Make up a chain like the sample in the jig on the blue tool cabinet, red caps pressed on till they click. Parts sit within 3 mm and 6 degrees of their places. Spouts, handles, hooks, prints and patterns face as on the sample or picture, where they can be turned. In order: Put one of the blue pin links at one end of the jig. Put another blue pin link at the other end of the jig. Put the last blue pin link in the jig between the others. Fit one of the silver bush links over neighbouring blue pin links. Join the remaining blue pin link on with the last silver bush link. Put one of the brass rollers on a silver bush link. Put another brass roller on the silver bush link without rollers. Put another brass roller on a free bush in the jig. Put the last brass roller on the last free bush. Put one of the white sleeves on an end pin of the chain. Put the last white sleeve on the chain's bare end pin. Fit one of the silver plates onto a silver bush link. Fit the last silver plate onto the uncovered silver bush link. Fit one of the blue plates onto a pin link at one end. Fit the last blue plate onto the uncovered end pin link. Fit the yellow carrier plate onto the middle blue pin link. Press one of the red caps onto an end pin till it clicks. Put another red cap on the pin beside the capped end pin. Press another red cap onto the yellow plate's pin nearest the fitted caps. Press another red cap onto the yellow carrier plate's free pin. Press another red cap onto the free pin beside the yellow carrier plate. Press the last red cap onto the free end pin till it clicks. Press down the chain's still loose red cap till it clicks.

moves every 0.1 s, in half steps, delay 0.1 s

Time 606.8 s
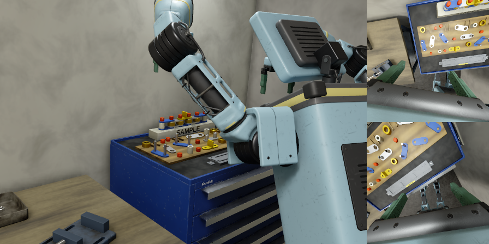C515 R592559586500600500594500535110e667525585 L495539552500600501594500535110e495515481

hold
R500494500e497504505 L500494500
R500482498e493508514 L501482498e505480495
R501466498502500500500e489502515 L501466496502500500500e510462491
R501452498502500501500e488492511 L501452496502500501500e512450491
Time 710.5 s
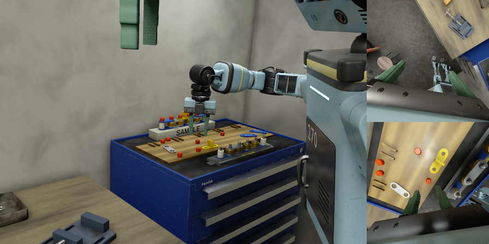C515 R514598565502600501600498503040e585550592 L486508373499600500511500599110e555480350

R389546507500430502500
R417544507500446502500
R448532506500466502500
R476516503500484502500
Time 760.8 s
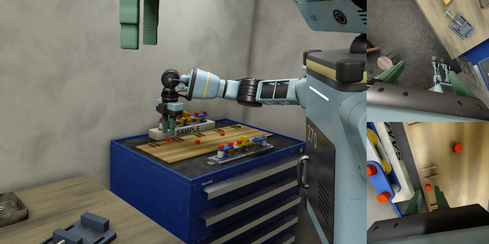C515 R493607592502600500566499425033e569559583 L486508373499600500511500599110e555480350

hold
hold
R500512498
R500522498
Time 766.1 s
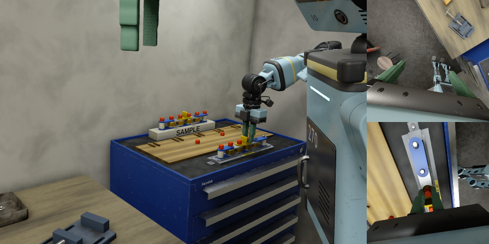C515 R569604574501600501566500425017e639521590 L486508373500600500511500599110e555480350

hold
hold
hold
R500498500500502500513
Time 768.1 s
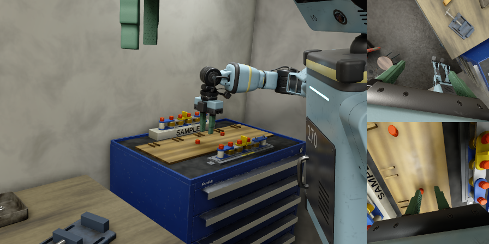C515 R528603587502600499566498425033e606548597 L486508373499600500511500599110e555480350

R472518511
hold
hold
hold
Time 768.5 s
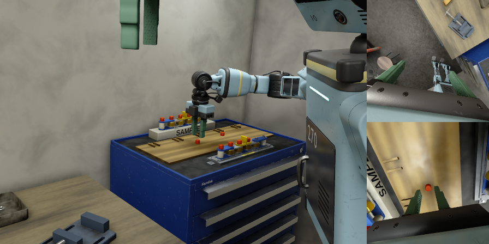C515 R523607589501600500566499425033e599553595 L486508373499600500511500599110e555480350

R498512500500502500500
R498522499
R500526498
R500526500
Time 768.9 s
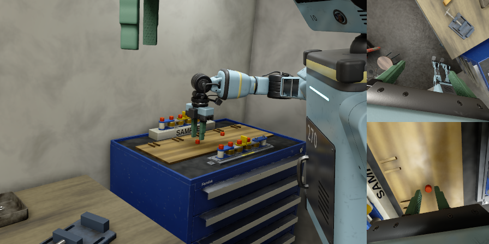C515 R522610589501600500566499425033e599553595 L486508373499600500511500599110e555480350

R500518500
R500510500498500500467
hold
hold
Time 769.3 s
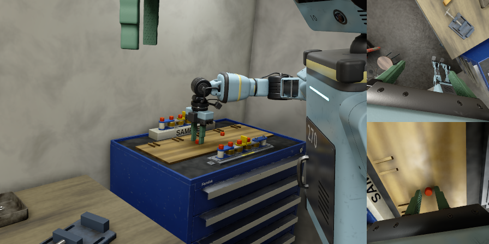C515 R522613589501600500566499424026e599554595 L486508373499600500511500599110e555480350

hold
R500496500
R502478500
R510454498
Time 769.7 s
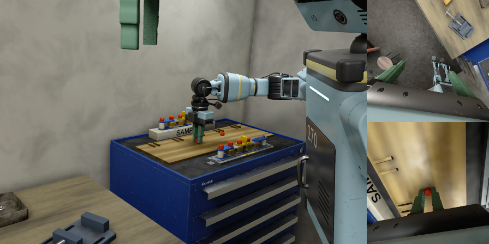C515 R522612589501600500566499425017e599554595 L486508373499600500511500599110e555480350

R540428495
R572418491
R608442487
R632476484500500500500
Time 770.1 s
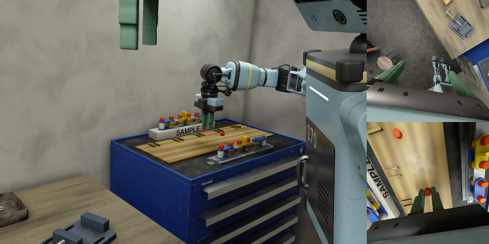C515 R536597587500600500566500424017e613542597 L486508373499600500511500599110e555480350

R642494483
R640500482e624398459
R631506482
R620510485
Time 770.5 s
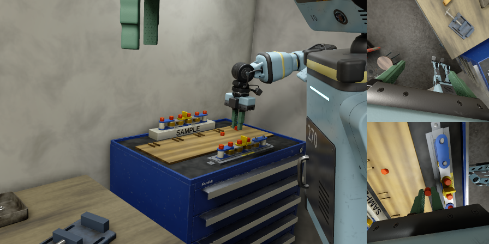C515 R566596584500600501566500425017e640520589 L486508373499600500511500599110e555480350

R584518489
R544524494
R516518500
R502506501
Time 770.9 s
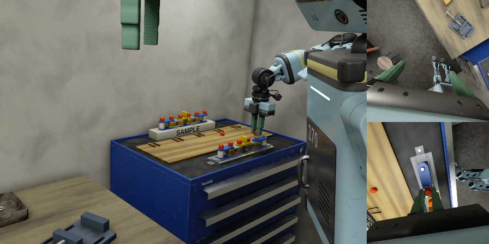C515 R578600582500600500566500425017e649513583 L486508373499600500511500599110e555480350

hold
hold
hold
R500502502
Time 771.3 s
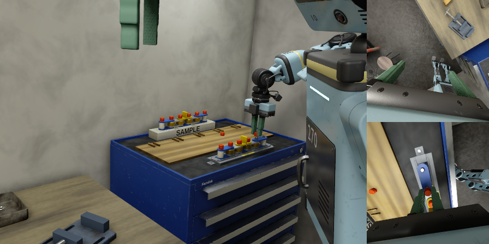C515 R578600582501600500566500425017e649513583 L486508373499600500511500599110e555480350

R501506504500498498500
R500508502
R500508500
R500508500
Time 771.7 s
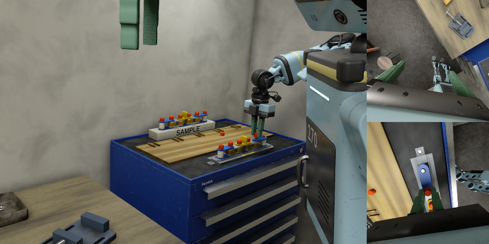C515 R578601583501600500566499425017e648514584 L486508373499600500511500599110e555480350

R500508500
R500510500
R500510500
hold
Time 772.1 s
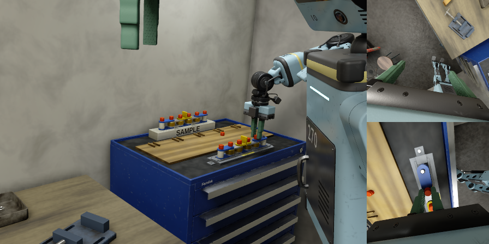C515 R578603583501600500566499425017e647514584 L486508373499600500511500599110e555480350

hold
R500508500
R500514500
R500520500
R500524500
